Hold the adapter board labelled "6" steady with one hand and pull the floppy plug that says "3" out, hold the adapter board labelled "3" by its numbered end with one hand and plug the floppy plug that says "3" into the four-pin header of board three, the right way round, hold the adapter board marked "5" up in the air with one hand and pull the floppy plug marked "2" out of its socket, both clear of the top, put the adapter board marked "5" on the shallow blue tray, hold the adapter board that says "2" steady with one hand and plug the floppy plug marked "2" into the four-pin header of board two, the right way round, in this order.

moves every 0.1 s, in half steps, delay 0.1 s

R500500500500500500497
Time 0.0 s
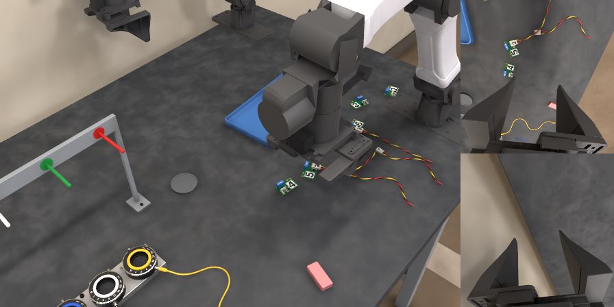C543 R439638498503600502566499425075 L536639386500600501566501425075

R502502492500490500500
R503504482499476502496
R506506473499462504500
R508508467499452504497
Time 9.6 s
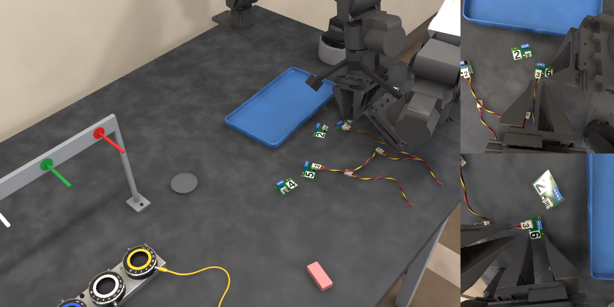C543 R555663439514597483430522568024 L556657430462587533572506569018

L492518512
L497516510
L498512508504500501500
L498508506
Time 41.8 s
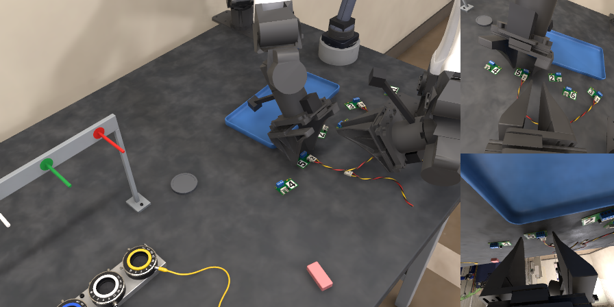C543 R527662413543583464566499575052 L546644413429558539552506585018

R503522505
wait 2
R503522505504502501460
R503520505504502501460
R503522505504500501460
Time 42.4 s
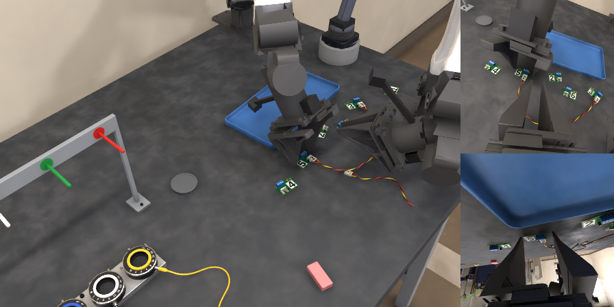C543 R527663413543583464566499575051 L546644413429558539552506585018

R503522505504500501490
R503516505504500501490
R503496505504498501490
R501468504501496502500 L498500499
R498440508498490501500 L483496509
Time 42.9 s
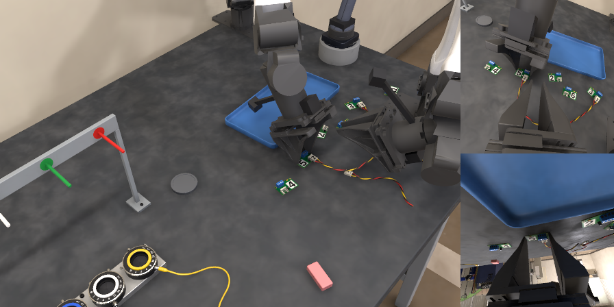C543 R527662413543583465566498575039 L546644413429558539552506585018

R493426515496482499500 L467490519501500502500
R494424525497478497500 L461486526
R491422522493478496500 L463484524501502504500
R490432520492480498500 L470486522
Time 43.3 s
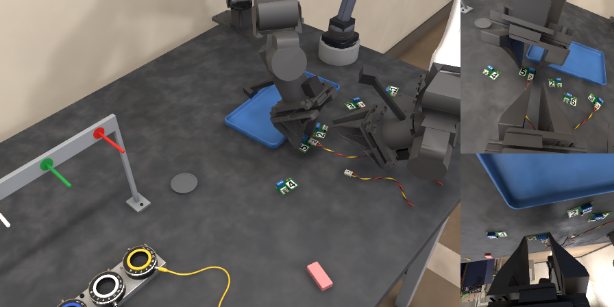C543 R526653417546584470558497581039 L541643415429558540552506585018

R491440514490484497500 L477488520503502503500
R494454506 L487492515
L495494509
R498480499496498499500
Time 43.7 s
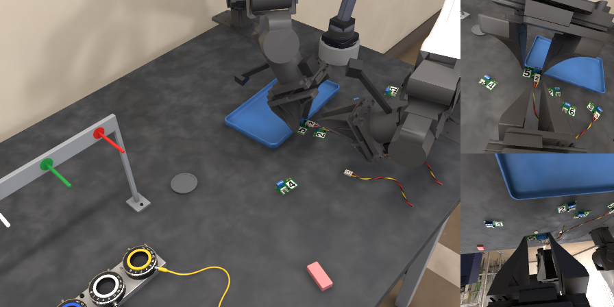C543 R524646420550583473550498587039 L536641418428557541552505585018

hold
hold
hold
hold
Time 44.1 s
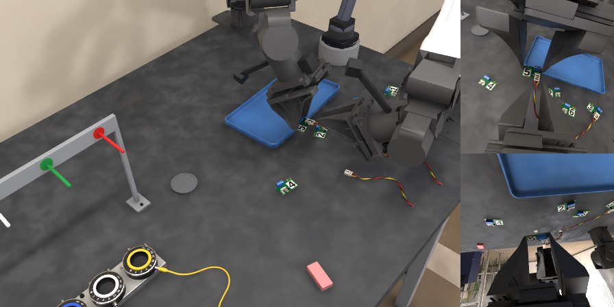C543 R524646420550583474549498587039 L536641419428557541552505585018

hold
L493502508501504502500
L488508511501506502500
L486514512504506501500
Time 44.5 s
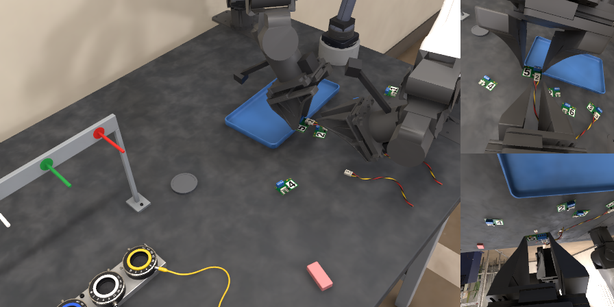C543 R524646420550583474549498587039 L536641419428556541553506585018

L490518512
L493518510
L495516509504500499500
L498510508
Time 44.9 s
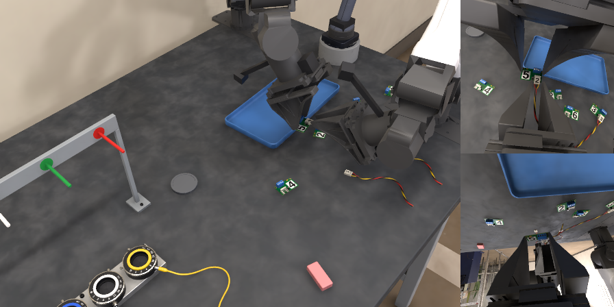C543 R524646420550583473549498587039 L534644420429556543555505583018

hold
hold
hold
L499502504502500499482
hold
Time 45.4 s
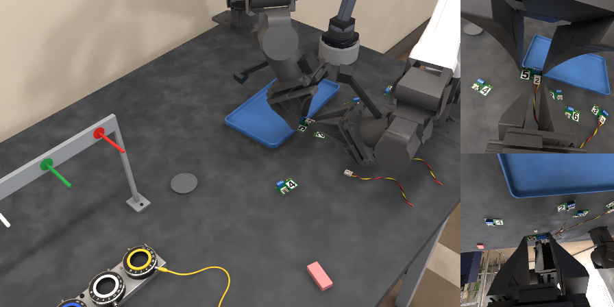C543 R524646420550583473549498587039 L533645421429556543555505584018

hold
R499482498
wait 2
R473500513508504509500 L504506495499498496500
R448516528518510516500 L507510485496496493500
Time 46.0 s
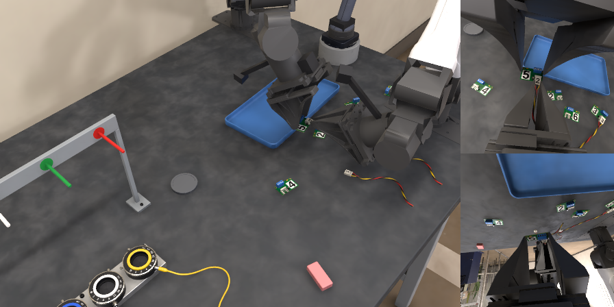C543 R524646421550583474549498587039 L533645420429556543554505584009

R431520542523512520500 L510516480495494490500
R418524555528514523500 L513520477493494488500
R413526559530516526500 L516522474491492487500
L517520472
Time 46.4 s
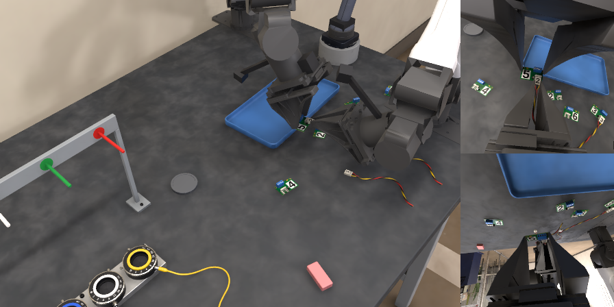C543 R523646421548584475550497587039 L534645420429557543554504584009

R445516537519510514500 L521514473496496493500
R502494501499500496500 L519500485500502500500
R537484482488492490500 L517494493501504502500
R536484484488492492500 L514490494503502505500
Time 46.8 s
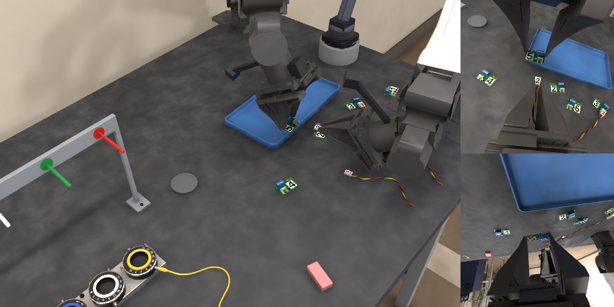C543 R520647422547585476552496585039 L537646417430559541553504585009

R528486492491494495500 L511494493
hold
R511484499 L499496496
hold
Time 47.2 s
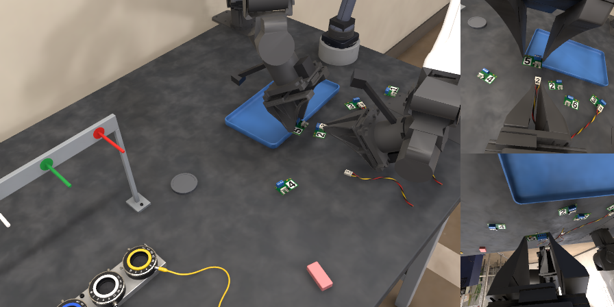C543 R523648421549583475550497587039 L539646416430558542554504584009

hold
R486476510 L506480500493502496500
R466474521 L516468503486508490500
R462476530 L530468511477514480500
R461484532494500498500 L540482519474520475500
R463494539 L548504521477522474500
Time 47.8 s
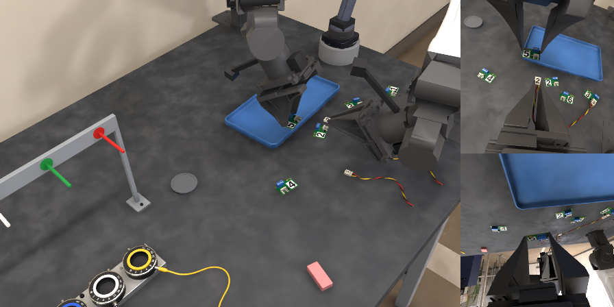C543 R519646424549583475549497587039 L542642417436565541558506581009

R464504548 L548524521480520475500
R468510549494500498500 L540536514483518480500
R472514550 L531540509486514485500
R478518545 L523538507491510489500
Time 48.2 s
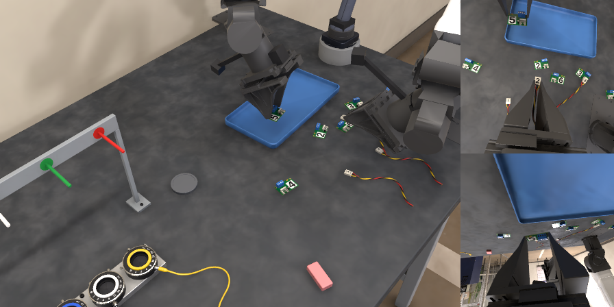C543 R512648433549583473550498587039 L551645421453580538569506572009

R483520541 L517532507495508490500
R487520536497500497500 L510520507
R490516533
R494504519
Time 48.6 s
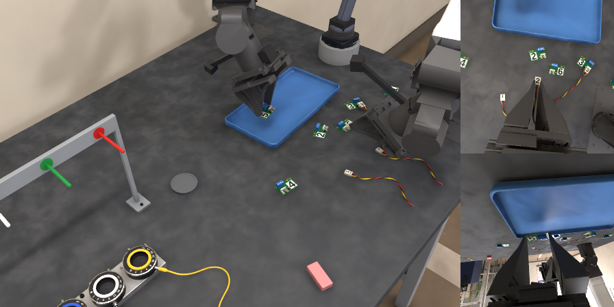C543 R508654441550582473550498587039 L554650422459584536572505569009

R498496508 L503506503
hold
hold
R498518499498500499500 L499506502498502499500
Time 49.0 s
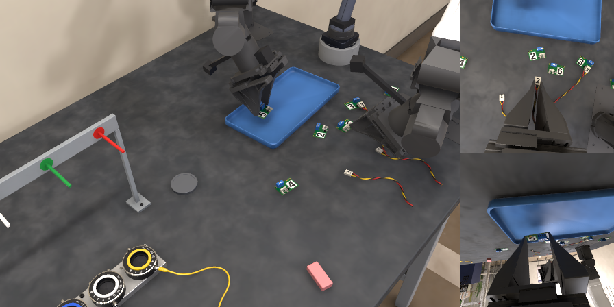C543 R508656444550582473550498586039 L554651422459584536572505569009

R500542500500498500500 L498504501
R505546497
R509538497 L502504501499502498500
R508530502504498499500 L502504501
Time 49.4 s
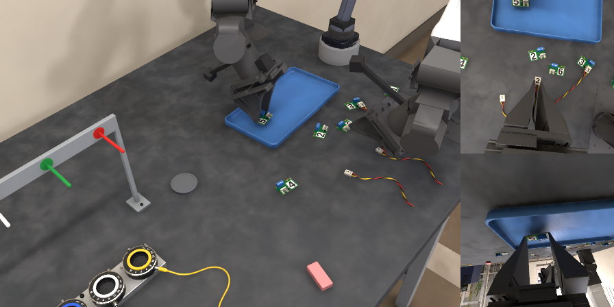C543 R508661443550582472550499587039 L553651422459584536573506568009

R506526508506498500511
hold
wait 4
R504512507
R498482501502500501500
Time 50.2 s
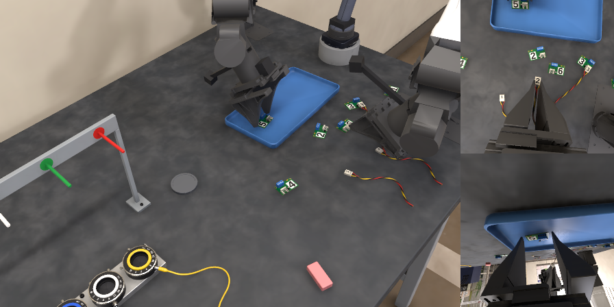C543 R508662443550582472550499587050 L553651422460584536573506568009

R492446498498500499500
R504428495498496501500
R517426491499494504500
R536450478501492509500
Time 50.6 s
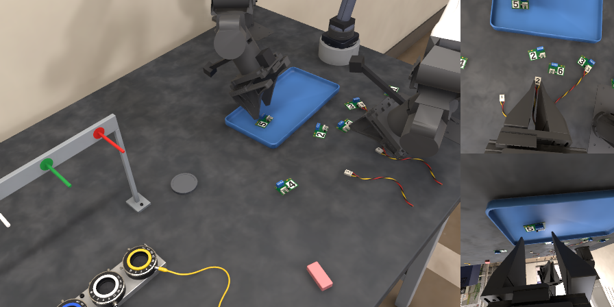C543 R509656443550583475549497587050 L553651422460584536573506568009

R558480468505488510503
R572510470509486511500
R573526479511488512500
R569528488509490511500
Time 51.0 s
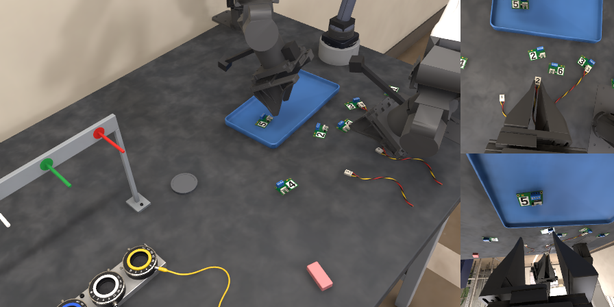C543 R520651437546586480542499591053 L553651422460584536573506568009

R564524488507492511500
R558520488506492508500
R552518489504492507500
R542516494504494507500
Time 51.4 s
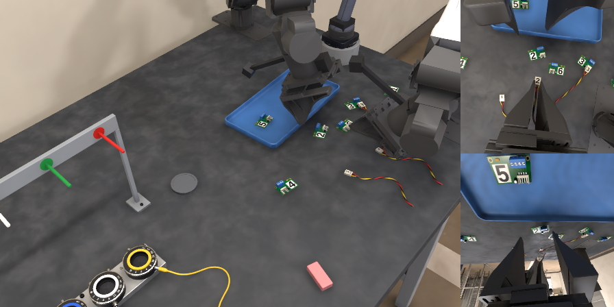C543 R531654435543589486536498593053 L553651422460584536573506568009

R534514498
R521512500503498503500
hold
hold
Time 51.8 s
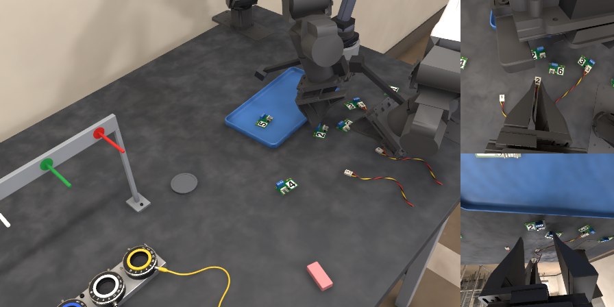C543 R537655434541590487534498594053 L553651422460584536573506568009

R502508501
R502512499
R505530497
R505550497503500503500
R504558501505500504500
R502556507
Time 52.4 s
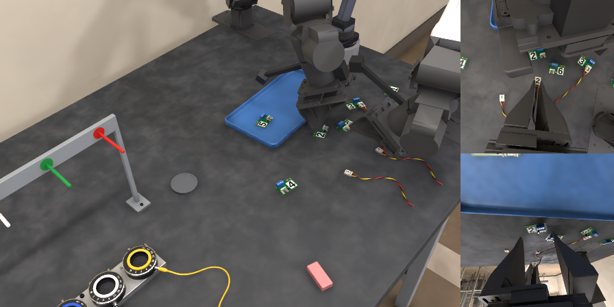C543 R537659434541591487534498594053 L553651422460584536573506568009

R501540509
hold
hold
R500526508506502502460
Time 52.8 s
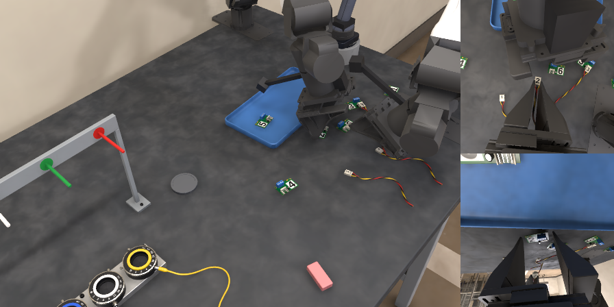C543 R538663434540591488534498594053 L553651422460584536573506568009

R500526508506502502460
R502524507505500504460
R501524509506500502490
R500518508506502502490
R499490502501504498490
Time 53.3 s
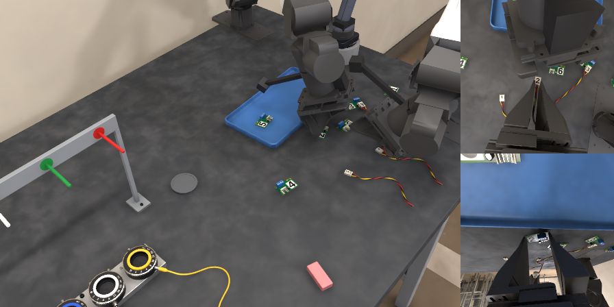C543 R537663433540591487534498594039 L553651422460584536573506568009

R497462495495508494500
R501462490490516491500
R502472486484524485500
R500480487481530480500
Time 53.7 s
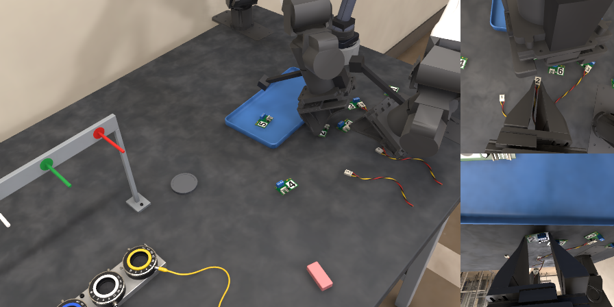C543 R537661433541590485539498592039 L553651422460584536573506568009

R497480489480532477500
R498482493480532477500
R498486499482530478500
R498488508486524479500
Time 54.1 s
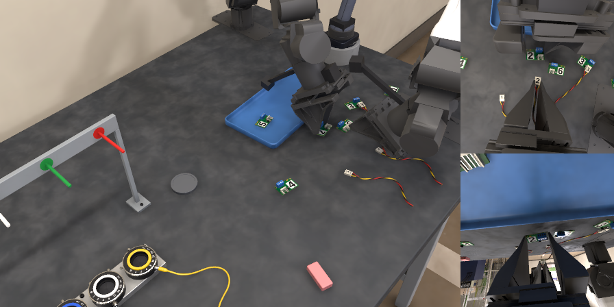C543 R537660431547581465557502582039 L553651422460584536573506568009

R497488510487520479500 L499504502
R497492510491516483500 L490512514500500500500
R498502508493512488500 L477522526502500501500
R500520506498508493500 L471526533504500501500
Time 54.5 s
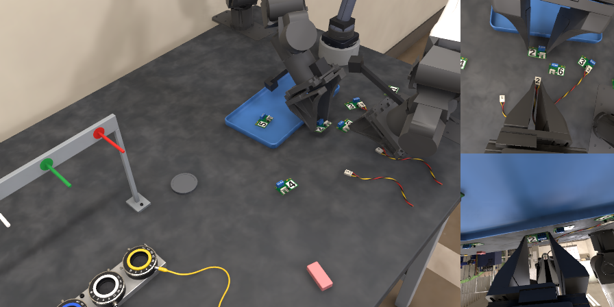C543 R537660433551572453568500573039 L553652422460584536573506568009

R501536511503504497500 L472524531
R495540515508502500500 L479520527501500502500
R489544522513502504500 L486516525503500503500
R490546524515502505500 L490508518
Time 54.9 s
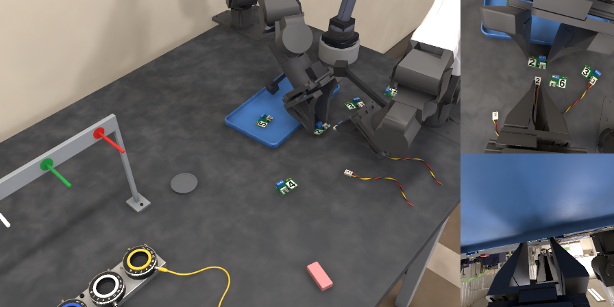C543 R537663434551571451570499571039 L548656428460584537573505568009

hold
hold
hold
L498504512502500501500
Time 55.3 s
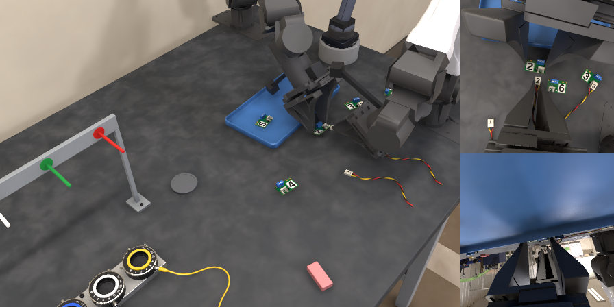C543 R537663434551571451570499571039 L547658430459583538573505568009

L498508520504500499500
L495508522
L493504517504500501500
L493502510
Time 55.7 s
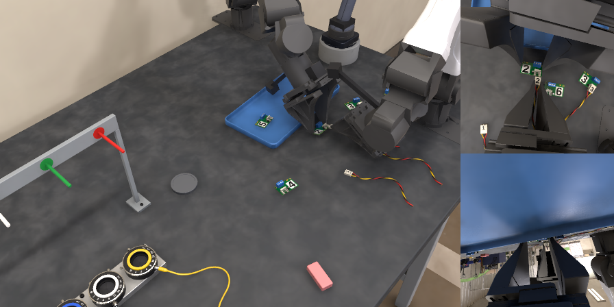C543 R537663434551571451570499571039 L546659432460583539573503569009

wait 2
L499496496499500502500
L499494489498498501500
L499494489
hold
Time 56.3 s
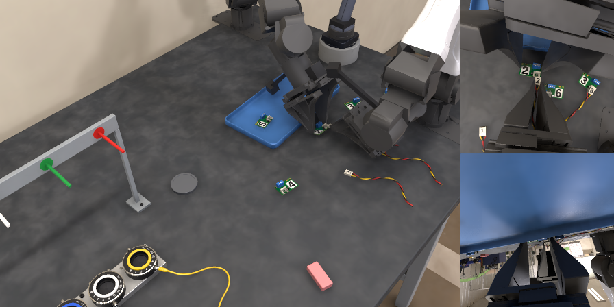C543 R537663434551571451570499571039 L546659432460583539572502569009

hold
L496494493
L495494494
R490540524 L495498503499502502500
R490536524 L495500509
L497500510
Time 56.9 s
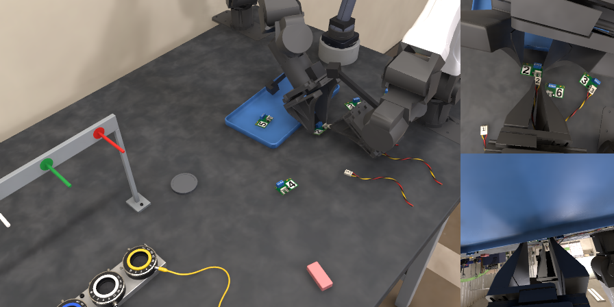C543 R537663434551571451570499571039 L546659432460583539573503569009

hold
hold
R490536524515502505500 L498502506
L494502505501500502500
R490536524
hold
hold
L492500500
L490500497499500504500
L489498496
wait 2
L497498497501500502500
L503498497502498501500
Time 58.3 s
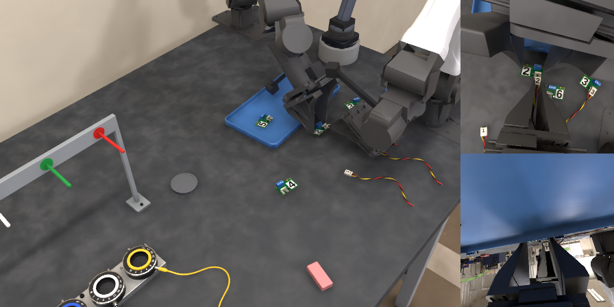C543 R537663434551571451570499571039 L545659433459583539572503569009

hold
L501498498502498501500
hold
hold
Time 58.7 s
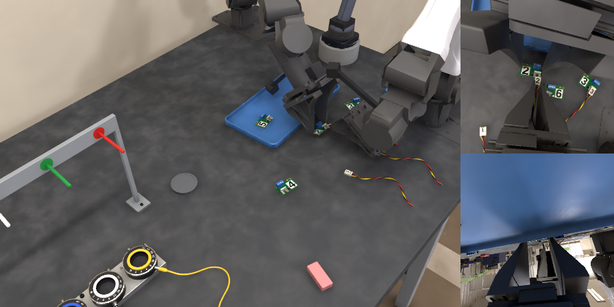C543 R537663434551571451570499571039 L546659432459583539572503569009

L496500505501502502500
L493502508
L496502507502502501500
hold
hold
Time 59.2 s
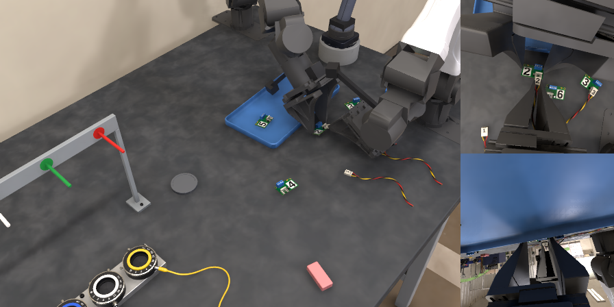C543 R537663434551571451570499571039 L545659433459582539572504569009

L501502509
L503504511502504499500
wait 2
R507528511508500500500 L500498519508504500500
R521522498503496497500 L497494530511504504500
R534514485496496493500 L493490542517506507500
R547506477491494489500 L492486552522508509500
R552502472487492488500 L493482558526510512500
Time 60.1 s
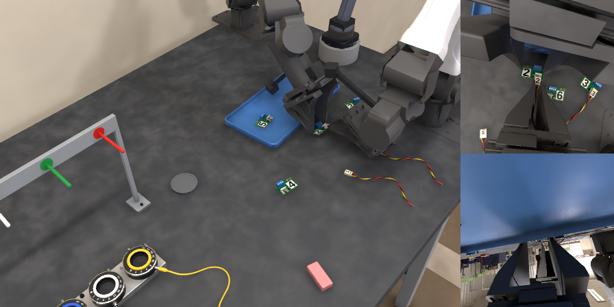C543 R538663434552571451570498572039 L545659433459582539572503569009

R556500469485490487500 L493478563529510513500
R556498469 L495478563
R552502472487492488500 L498478556
R536512484494494492500 L500488540521508506500
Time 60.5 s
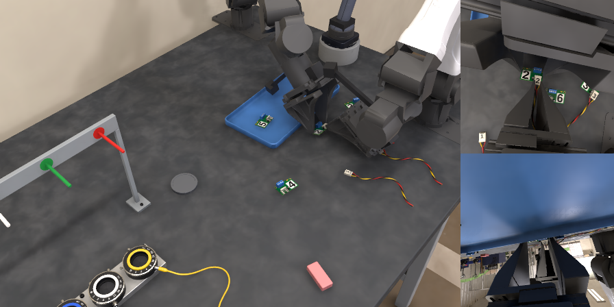C543 R538663434552570451570498572039 L544659435458582540573504569009

R516530503505498497500 L501496523510504501500
R493562542523502507500 L504502507503500497500
R472594579541506515500 L506506494497498495500
R469600589545508516500 L507508492495500494500
R471598589
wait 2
R483572562531504509500 L505504497499500498500
R493548538519502506500 L502502501501500498510
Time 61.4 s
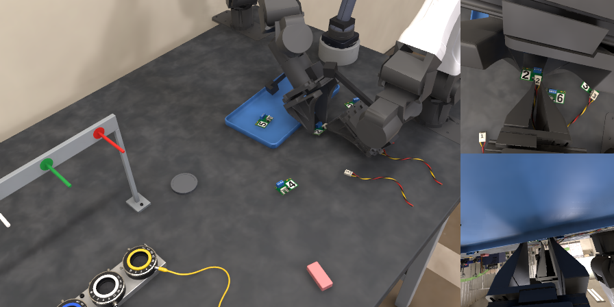C543 R537664434551571451570499572039 L544660434458582539572504569009

R492546533517502507500 L502502501501500498506
R492546533
hold
hold
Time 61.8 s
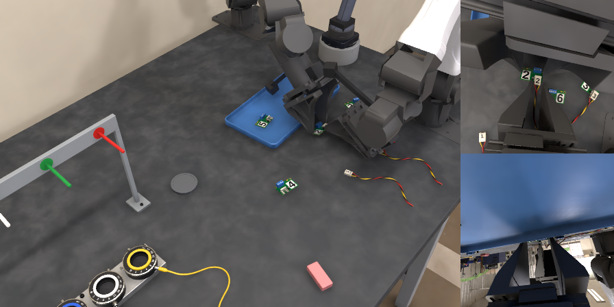C543 R537663434551571451570499572039 L544660434458582539572504569019

hold
R491538529515502507500 L504500499
R491502514508500507500 L510488488498498499500
R490470497504496507500 L518476476496498499500
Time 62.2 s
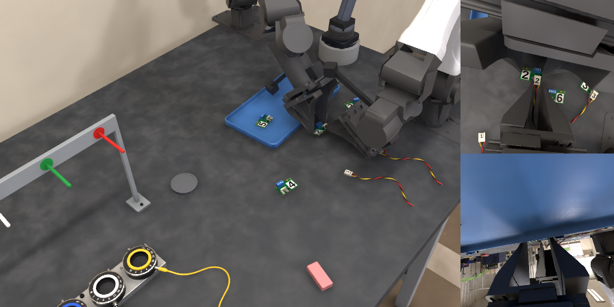C543 R537663434551571451570500572039 L544660434458582539572504569015

R495472490508490515500 L523468465496498499500
R501488482513482521500 L527468460497500497500
R498502480515478526500 L532468457
R495506488518476524500 L536468457
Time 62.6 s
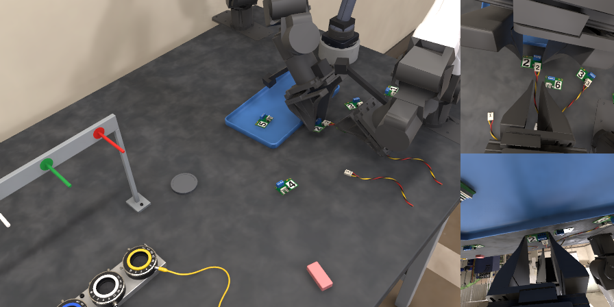C543 R537660433547579461564500577039 L549654428459583538572503570015

R494504500518476522500 L534468458
R494506506519478520500 L529466461499498498500
R495510509516480517500 L527464460
R497516510513484512500 L531460459499500498525
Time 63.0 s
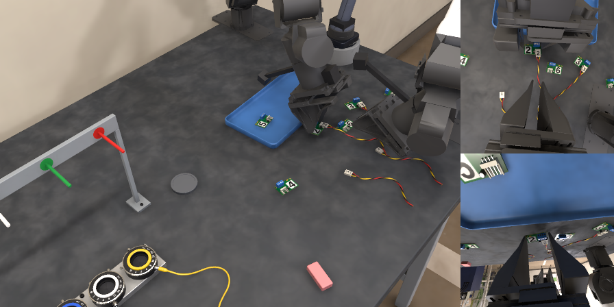C543 R535660432540589476551500586039 L555648420460584536571504570015

R497530510510490509500 L534460458
R499542510507494504500 L535460461501500498519
R500534508 L537462467
R500524506504498501511 L535464475
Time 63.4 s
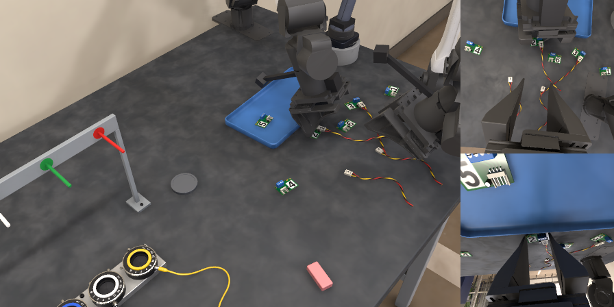C543 R534663434537591483547498588039 L562640412460584536571504570045

L523476486
hold
R501524509
L503498497501500498500
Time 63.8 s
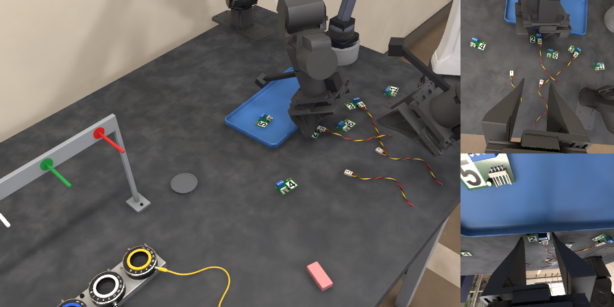C543 R534663433537591482547498588050 L565637410460584536571503570045

hold
R500518508
R495486503502500501500
R490452499498500499500
R483432507497500497500
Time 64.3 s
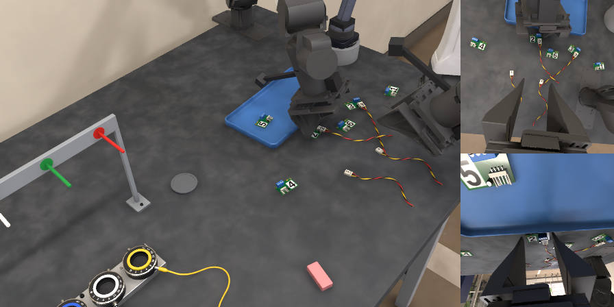C543 R534662434537591482547498588050 L565636410460584536571503570045

R475424520497500497497
R468420530497500497500
R463422539
R463436545
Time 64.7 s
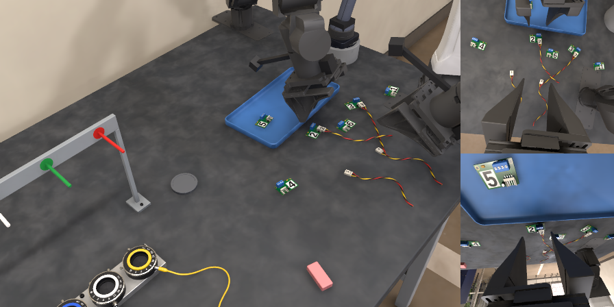C543 R530652437537591483547497588047 L565636410460584536571503570045

R467452546
R472462544
R478466539
R485474527
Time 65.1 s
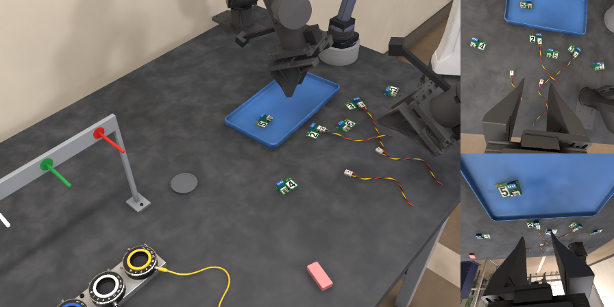C543 R523643444538591482547498588047 L565636410460584536571503570045

hold
R498490508
hold
hold
